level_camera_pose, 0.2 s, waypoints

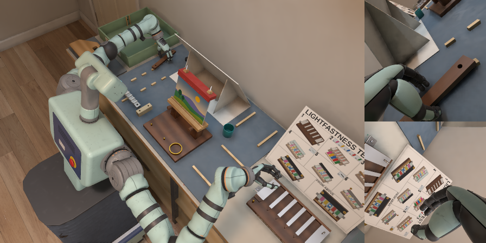R 332 958 439, 88 33 -34, 31 14 94, 29, tips 12 18 104, 18 60 105, 4 60 105. L -89 1163 1273, -3 100 -4, -80 0 59, 42, tips 13 -12 104, 18 -67 105, 4 -67 105. Base. Camera 1192, 1 81 58, 100 -1 0
R583740360588533466531514594029t500500500i500500500m500500500 L478791568497600496420500559042t500500500i500500500m500500500 B500500500

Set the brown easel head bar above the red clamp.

R583740360588532466531514594029m500499500 L478791568497600496420500559017t500487500i500513500m500513500 B500500499
